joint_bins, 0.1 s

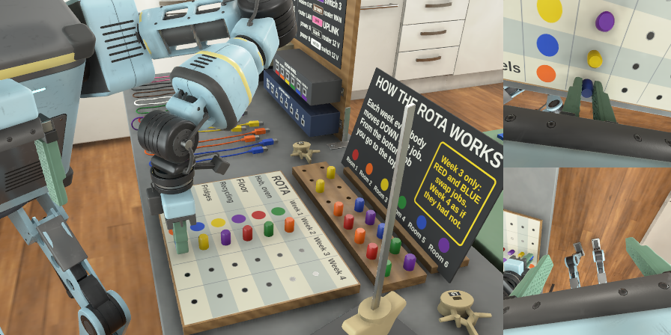R joints 151 27 -94 94 -64 97 -113, 492 -109 1044, 0 0 -100, 0 -100 0, 110. L joints -40 140 58 130 87 -66 147, 386 172 784, 0 0 -100, 87 -49 0, 16. Torso joints 323. Base. Camera 917 -196 1307, -60 62 -51, 72 69 -1

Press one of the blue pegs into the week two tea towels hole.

128 128 128 128 128 128 128 255 125 128 127 127 125 129 129 0 128 128 128 128
